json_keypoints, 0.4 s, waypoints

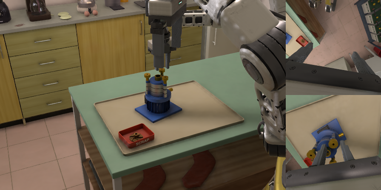R 542 -358 204, 0 0 -100, -74 -67 0, 38. L 321 244 530, 0 0 -100, 0 100 0, 110. Base. Camera 110 899 804, 34 -81 -49, -93 -37 -3
{"right": {"points": [541.8, -358.1, 323.9, 563.5, -338.7, 203.9, 520.3, -377.7, 203.9]}, "left": {"points": [321.0, 244.4, 649.6, 320.9, 309.3, 529.6, 321.0, 179.3, 529.7]}, "base": [0.0, 0.0, 0.000]}

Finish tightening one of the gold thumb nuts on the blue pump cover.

{"right": {"points": [511.9, -304.3, 341.8, 527.1, -279.4, 221.8, 497.3, -329.4, 221.8]}, "left": {"points": [320.8, 244.6, 649.7, 320.7, 309.5, 529.6, 320.8, 179.5, 529.7]}, "base": [0.1, -0.1, 0.000]}
